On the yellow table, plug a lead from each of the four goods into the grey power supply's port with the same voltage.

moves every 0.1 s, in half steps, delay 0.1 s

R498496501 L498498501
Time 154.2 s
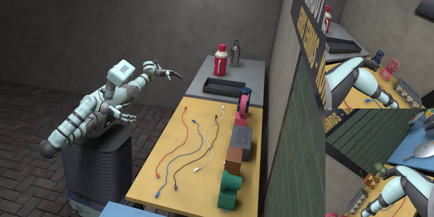C529 R464677555590512542538527412081t513490603i518589604m503590605e367709523 L523686675555525420420488441081t513510603i518411604m503411605e486706761

R496492501 L497492503
R495482503e498486501 L495482503e493484502
R493470504499500498500e493472504 L493470502499500498500e486466507
R491460504e486458507 L493460504e481452510
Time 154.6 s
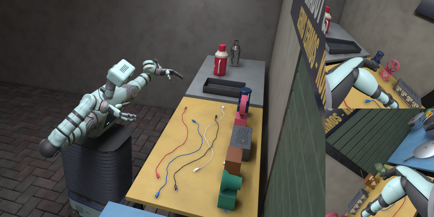C529 R463674555590512542538527412081t513490603i518589604m503590605e367708523 L523684675555525420420488441081t513510603i518411604m503411605e485705761

R491454504e483446508 L493452504e477440511
R495448503e485438509 L495448503e475434508
R500446500e485438511 L498448501e475434508
R500460498e485450509 L500460502e480444507
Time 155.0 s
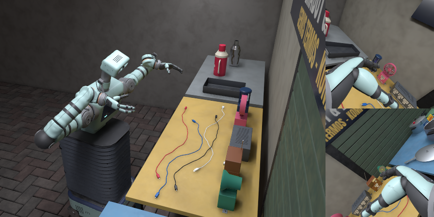C529 R462663556590511542538526412081t513490603i518589604m503590605e364697524 L522673676555524420420489442081t513510603i518411604m503411605e481692763

R500462500e485452509 L500462502e480444507
R498462501e483450508 L498462501e480444507
R496462501e483450508 L498462501e480442507
R498458501e483446508 L498458501e476436506
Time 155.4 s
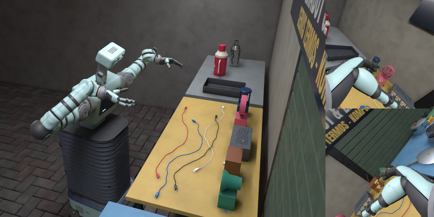C529 R462655556590511542538527412081t513490603i518589604m503590605e361685526 L522664676555524420420489442081t513510603i518411604m503411605e476679765

R498460501e485446509 L498460501e476436506
R498464500e485448509 L498464501e476436506
R500462500e483444510 L500460502e472430505
R500462500e485444511 L500462502e472428503
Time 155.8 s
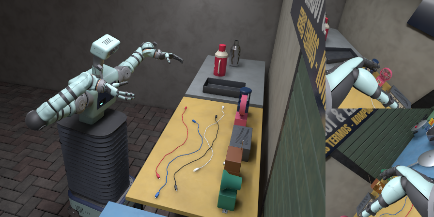C529 R462646556590511542538526412081t513490603i518589604m503590605e357673528 L522656676555524420420489442081t513510603i518411604m503411605e470665766

R498458501e485440511 L498460501e468422502
R498458501e484438513 L500458502e465414501
R500460500e484436513 L500458502e462410496
R500460500e484436513 L500460502e462412494
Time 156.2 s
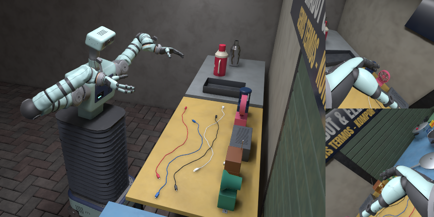C529 R462638556590511542538526412081t513490603i518589604m503590605e354660531 L522647676555524420420489442081t513510603i518411604m503411605e463648767

R500458500e486434513 L500458500e465416491
R500460500e486436513 L500460500e471422491
R500464498e486438513 L500466500e476428490
R500472498500500502500e486440513 L500472502501500502500e482434489
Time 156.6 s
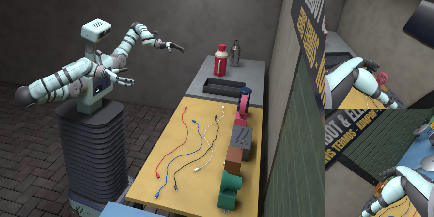C529 R463629556590511542538526412081t513490603i518589604m503590605e351646534 L523639675555524420420488441081t513510603i518411604m503411605e456629765

R500480500e489452510 L500480502e488450491
Re494474507 L500490500e493474494
R500498500
hold
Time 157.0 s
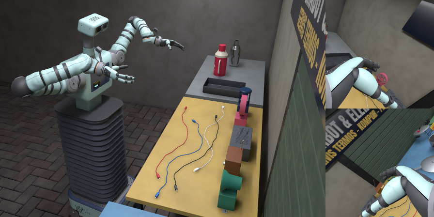C529 R463627555590512542538527412081t513490603i518589604m503590605e348636536 L523636675555525420420488441081t513510603i518411604m503411605e453618763

hold
hold
hold
L497498503498500501500
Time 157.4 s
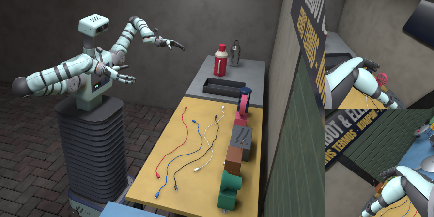C529 R464627555590512542538527412081t513490603i518589604m503590605e348636536 L523636675555526420420488441081t513510603i518411604m503411605e453618763

L497506503494500507500
L499516504487498517500e501504502
L499528504479498528500e501504504
L495538503470496536500e504510507
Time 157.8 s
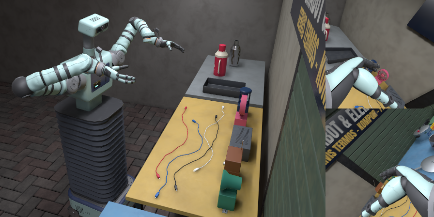C529 R464627555590512542538527412081t513490603i518589604m503590605e348636536 L523639675553525419422476442081t513510603i518411604m503411605e453619764

L491548502463494546500e506516510
L487554501455492557500e508520510
L482556497448488565500e507522512
L477558492442484574500e510524511
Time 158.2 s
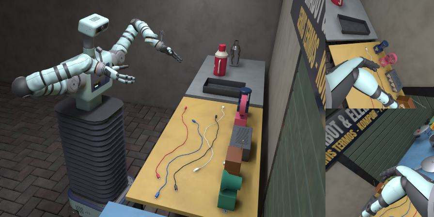C529 R464626555590512542538527412081t513490603i518589604m503590605e348636536 L521651675549517415443432453081t513510603i518411604m503411605e455623766

L472556487434480580500e512528511
L468548481430476587500e513532514
L466538479426470595500e514534512
L471530478424464602500e514536510
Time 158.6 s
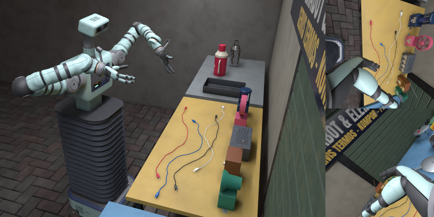C529 R464626555590512542538527412081t513490603i518589604m503590605e348636536 L516663672557507418505400495081t513510603i518411604m503411605e457629769

L475522475425460609500e520542511
L482514475425456615500e520544509
L491508479426454619500
L502508484430450622500e517544506
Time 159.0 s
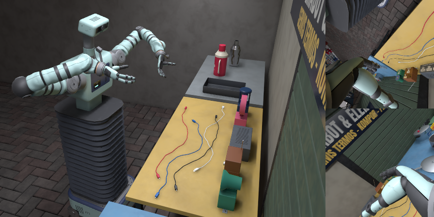C529 R464626555590512542538527412081t513490603i518589604m503590605e348636536 L512668666572519434566451557081t513510603i518411604m503411605e461637771

L512510486435450624500e520546503
L519516490439450625500e521546499
L524526494444450624500e519544499
L524534496450452621500
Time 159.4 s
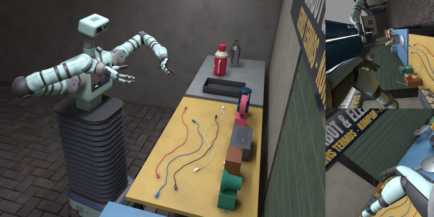C529 R464626555590512542538527412081t513490603i518589604m503590605e348636536 L515673664559556443536545582081t513510603i518411604m503411605e465647772

L521542499458454617500
L516550500463458612500
L511554499469460604500
L504556499475464597500
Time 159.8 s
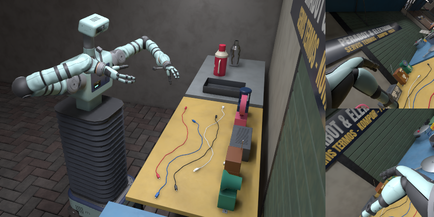C529 R464626555590512542538527411081t513490603i518589604m503590605e348636536 L519685663519574435455565561081t513510603i518411604m503411605e468655771

L498554500480468588500e513528491
L494550499485472577500
L490544498487476567500
L488536497492480554500
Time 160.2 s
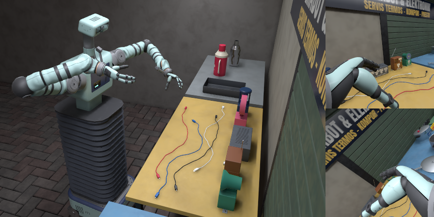C529 R464626555590512542538527411081t513490603i518589604m503590605e348636536 L518697662489566425411527537081t513510603i518411604m503411605e471661769

L488526499496486540500
L490518499497490528500
L494508500498494516500
hold
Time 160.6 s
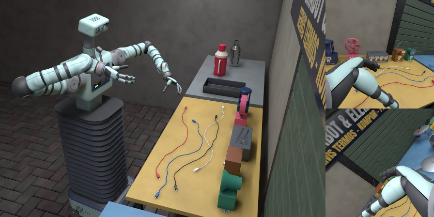C529 R464626555590512542538527411081t513490603i518589604m503590605e348636536 L516703662479558421404501527081t513510603i518411604m503411605e472664768

L498498501500500500500
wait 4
L498494501
hold
hold
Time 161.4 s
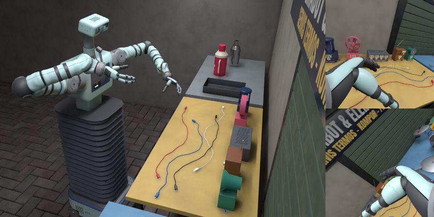C529 R464626555590512542538527412081t513490603i518589604m503590605e348636536 L515703662478557421404500527081t513510603i518411604m503411605e472663768

hold
B502498498
B508493492
R499498498502500500500 B516485484
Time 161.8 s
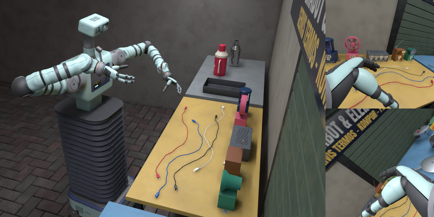C529 R463626555590512542538526411081t513490603i518589604m503590605e348636536 L516703661478557421404500527081t513510603i518411604m503411605e473663768

L500498492 B523477476
B530470469
B536465463
B541460458
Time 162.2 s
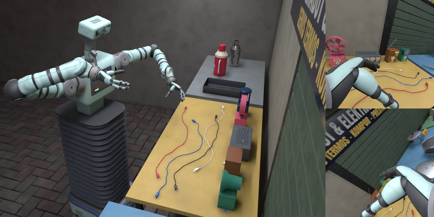C529 R460626534593512534530527409081t513490603i518589604m503590605e344636526 L520703636472557423406500535081t513510603i518411604m503411605e485664749

B543457455
B544455453
B545455453
L494494500 B544456454
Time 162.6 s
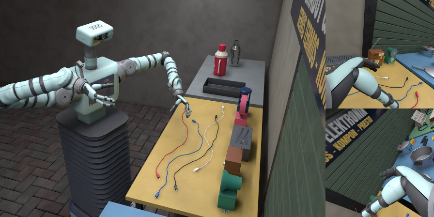C529 R450626498597512521517528405081t513490603i518589604m503590605e334635508 L524703590461557428412500548081t513510603i518411604m503411605e504663709

B541459457
B536464462
B531470467
B524476474
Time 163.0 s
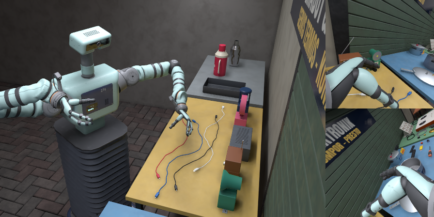C529 R436627467599512508505528404081t513490603i518589604m503590605e322636492 L522703549452558434419500559081t513510603i518411604m503411605e517663669

B517483483
B509491491
hold
hold
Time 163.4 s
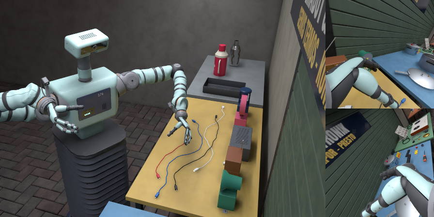C529 R430627457599512504500528404081t513490603i518589604m503590605e316636485 L519703535449558436422500562081t513510603i518411604m503411605e521663651

hold
R498500500
hold
hold
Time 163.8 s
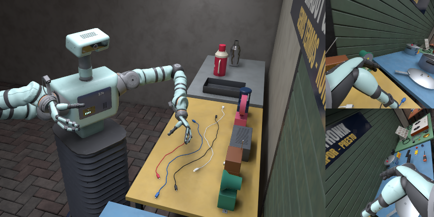C529 R430626459599512504500527404081t513490603i518589604m503590605e316636485 L519702536449557436422500562081t513510603i518411604m503411605e521663651

hold
hold
hold
hold
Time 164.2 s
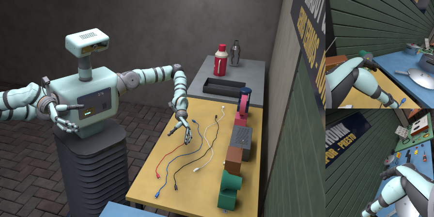C529 R430626458599512504500528404081t513490603i518589604m503590605e316636485 L519702536449557436422500562081t513510603i518411604m503411605e521663651

Lm500501500
Li498500500m500513500
Li497500500m500540488
Li496500500m501546471
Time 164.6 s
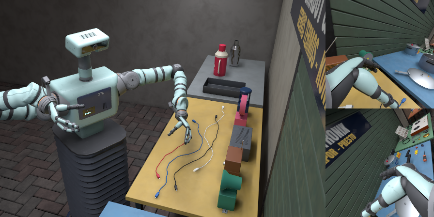C529 R430626458599512504500528404081t513490603i518589604m503590605e316636485 L519703536449557436422500562081t513510603i517411604m503420605e521663651

Li497500500m502534461
Lm502515470
hold
Lm500501495
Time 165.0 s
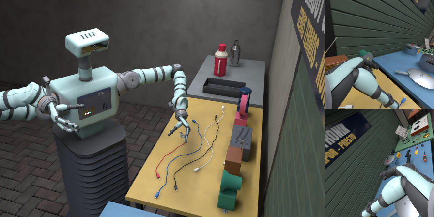C529 R430626458599512504500528404081t513490603i518589604m503590605e316636485 L519703536449557436422500562061t513510603i513411604m505463566e521663651

Lm500500498
L503502503t500495501i500505501
L513510507500502500500t500489501i500510501
L519518513500504500500t500488501i500513501
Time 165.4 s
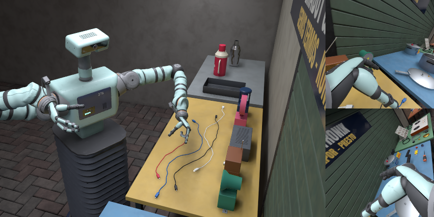C529 R430626458599512504500528404081t513490603i518589604m503590605e316636485 L520704536449557436422500562056t513508604i513415605m505463563e521663651

L521522514500506500500t500488500i500513500
L525524515500506498500t500490500i500506500e504480491
L530524514t500495500i500505500e498508500
L530526514502504499500t500495500i500505500e495546511
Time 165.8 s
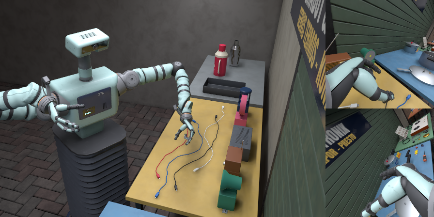C529 R430626458599512504500528404081t513490603i518589604m503590605e316636485 L526709539447558438424500565035t513493605i513428605m505463562e522659650

L544542522502510499500t499500500i500501500e488590515
L565560535500512498500t500495500i500506500e478620515
L576572542498514500500t500499500i499499500e475618500
L578576541500514498500e483596477
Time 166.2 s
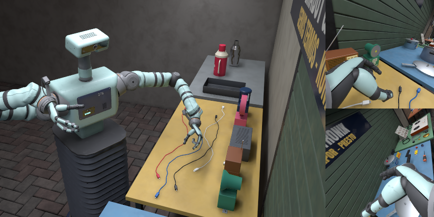C529 R430627458599512504500528404081t513490603i518589604m503590605e316636485 L538721545443559443429500571029t512490605i513433605m505463562e519677652

L575576538500514498500t500502500
L570576532502512499500t500501500i500499500
L554572522503512497500
L532566512503510497500e497548439
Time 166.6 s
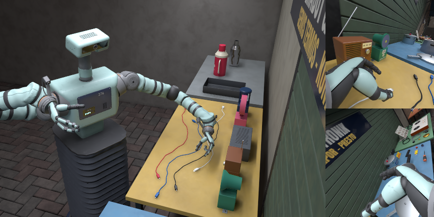C529 R430626458599512504500528404081t513490603i518589604m503590605e316636485 L554738553437559449437500578031t513491605i512430605m505463562e516696645

L512548503503506497500
L495528495503504497500
L493510494
hold
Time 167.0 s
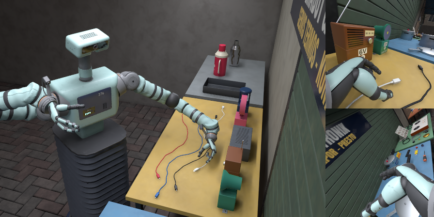C529 R430626458599512504500528404081t513490603i518589604m503590605e316636485 L556748553435560453441500581031t513491605i513430605m505463562e515703635

hold
L498496500500500500500
L498498500t500498500i500502500
L495500497t500495500i500505500
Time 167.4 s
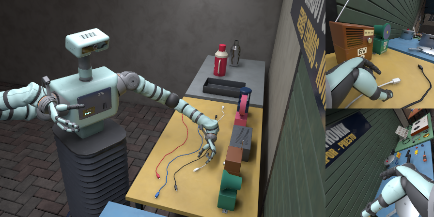C529 R430626458599512504500528404081t513490603i518589604m503590605e316636485 L556748553436560453441500581031t513491605i513430605m505463562e515703635

L490502491i500505500
L484506481500498500500t500496500i500505500
L478508474t500496500i500505500
L475512469500498500500t500496500i500505500
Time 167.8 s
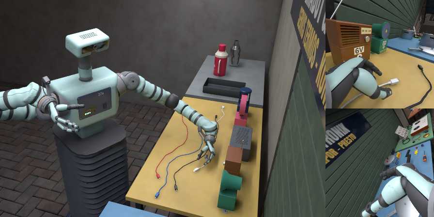C529 R430626458599512504500528404081t513490603i518589604m503590605e316636485 L554750550436560452440500580023t513486605i513436605m505463562e515704635

L474514471500496500500t500496500i500505500
L479514476t500496500i500505500
L484514483t500495500i500505500
L488510491t500495500i500505500
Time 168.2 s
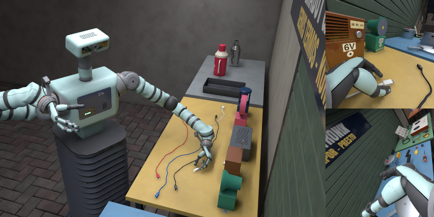C529 R430626458599512504500528404081t513490603i518589604m503590605e316636485 L549754544437560452439500579016t513481605i513442605m505463562e513707633

L493508496t500495500i500505500
Lt500495500i500505500
L498498500t500495500i501506500
Lt500495500i501506500
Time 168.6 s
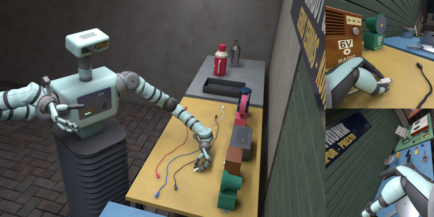C529 R430626458599512504500528404081t513490603i518589604m503590605e316636485 L548756543437560451439500579007t513475605i513448606m505463562e512709632

Lt500495500i501506500
Lt500496499i500504499
Lt501489496i502510495m500500498
Lt501483493i503517492m500500497
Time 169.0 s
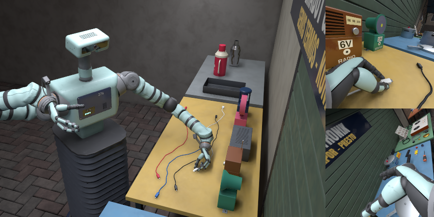C529 R430626458599512504500528404081t513490603i518589604m503590605e316636485 L548756543437560451439500579003t513473605i513451606m505463562e512709632

Lt501481492i503518491
Lt502481493i503518492m500500497
hold
Lm500500497
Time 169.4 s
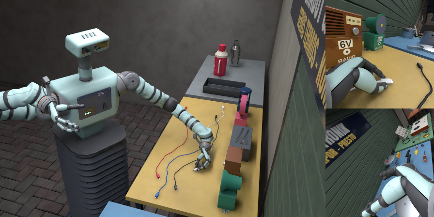C529 R430626458599512504500528404081t513490603i518589604m503590605e316636485 L548756543437560451439500579001t511472604i515452605m505463559e512709632

Lt504482493
hold
Lt504482493m500500498
Le489516495
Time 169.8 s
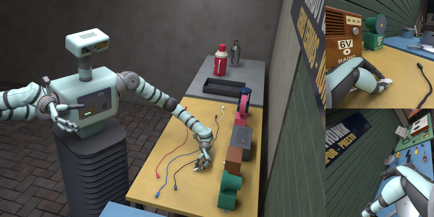C529 R430626458599512504500528404081t513490603i518589604m503590605e316636485 L548756543437560451439500579002t512472604i514452605m505463556e512709632

Le480528489
L498496501m500500498e476528488
L497486503500496500500e484516500
L500472508500492500500
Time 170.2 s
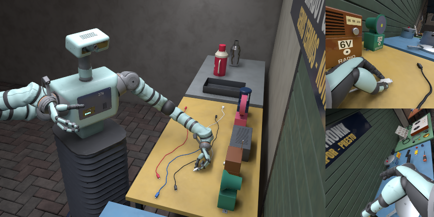C529 R430626458599512504500528404081t513490603i518589604m503590605e316636485 L548755543437560451439500579002t512472604i514452605m506463554e509713630

L511458532500480500500
L520446559500464502500
L526444583500454502500
L532450599500450502500
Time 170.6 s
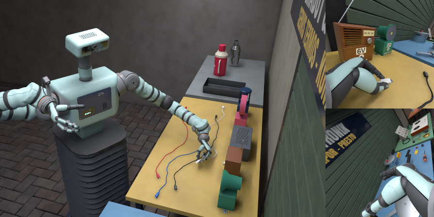C529 R430626458599512504500528404081t513490603i518589604m503590605e316636485 L552746552448560439424499565002t512472604i514452605m506463553e507711642

L535460606497450503500
L538468609499448504500
L538474611501446502500t505482493m500499499
L536480610500446502500e476424570
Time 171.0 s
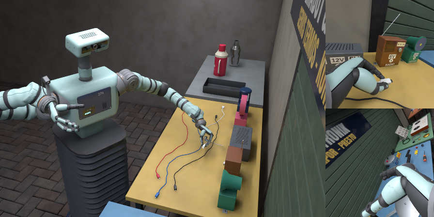C529 R430626458599512504500527404081t513490603i518589604m503590605e316636485 L561738575474560424405497530002t512472604i514452605m506463553e501699665

L532484609498448501500e451476554
L532490609498450501500e425538536
L535494614500446502500e415570517
L534500616501444502500e421574502
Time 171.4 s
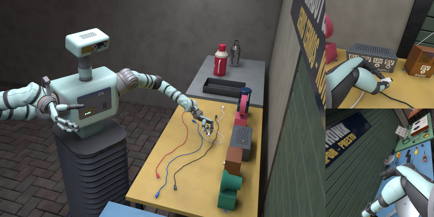C529 R430627458599512504500528404081t513490603i518589604m503590605e316636485 L569735598504558419400496491002t515472604i514452605m506462552e490693677

L535502614501446502500t500482493e435568489
L537506613501446502500e450564479
L540510611501444502500e467560469
L543514608501444502500
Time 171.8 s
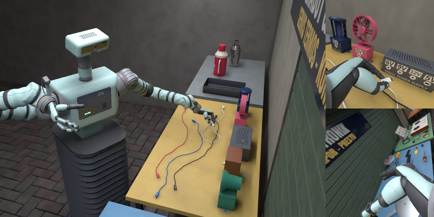C529 R430626458599512504500527404081t513490603i518589604m503590605e316636485 L578736624535559427412494453002t515472604i514452605m506462552e476707676

L544518604501444502500
L546522603501444504500
L552526594501446504500
L557530583501446502500
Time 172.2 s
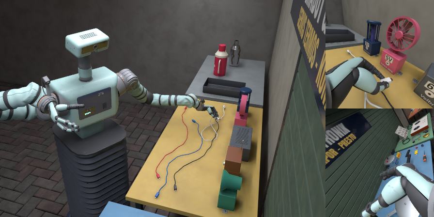C529 R430626458599512504500527404081t513490603i518589604m503590605e316636485 L590739647560560447439492422002t515472604i514452605m506462552e475717667

L557532558501452502500e560522427
L557532529501460502500e565508430
L544526507501470502500
L526516494501482502500
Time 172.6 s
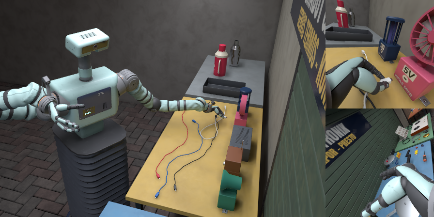C529 R430626458599512504500527404081t513490603i518589604m503590605e316636485 L603746659573561469467492406002t515472604i514452605m506462552e487721653

L512508493
hold
hold
hold
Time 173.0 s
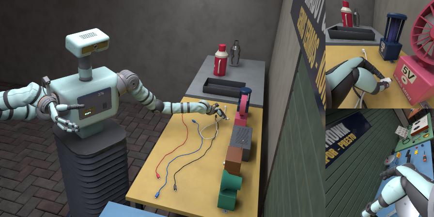C529 R430626458599512504500528404081t513490603i518589604m503590605e316636485 L606748658574562473472492404002t515472604i514452605m506462552e492721648

hold
hold
hold
L498496500t499482493
hold
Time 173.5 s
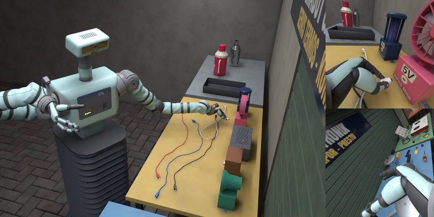C529 R430626458599512504500528404081t513490603i518589604m503590605e316636485 L606748658574562473472492404002t515472604i514452605m506462552e492721647

L498498500
hold
hold
L507494496
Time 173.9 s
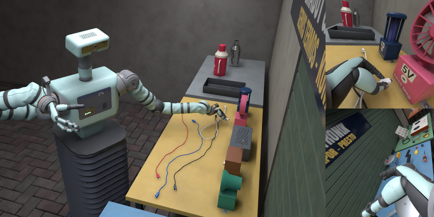C529 R430626458599512504500528404081t513490603i518589604m503590605e316636485 L606748658574562473472492404002t513472604i514452605m506462552e492721647

L517494490502500499500
L524494488505500497500
L526496486505500497500
L519496490
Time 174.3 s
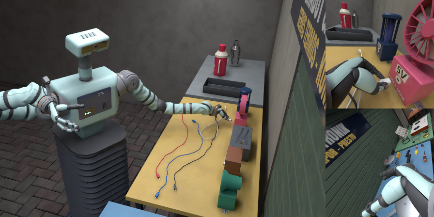C529 R430626458599512504500528404081t513490603i518589604m503590605e316636485 L610748656575562475472495404002t512471604i514452605m506462552e496720645

L512494495t503482493
L507494498
L506496500
L504498499
